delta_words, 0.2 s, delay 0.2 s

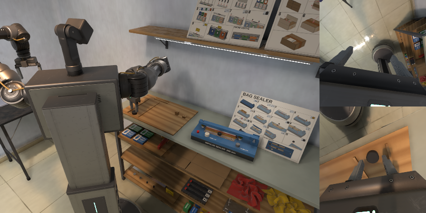R -198 815 1313, 0 100 0, -69 0 73, 53. L -828 506 1221, 0 100 0, 98 0 19, 110. Base. Camera 864, 0 52 86, 100 1 0

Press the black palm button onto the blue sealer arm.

R down 24 away 1 tipaway 0 L right 0
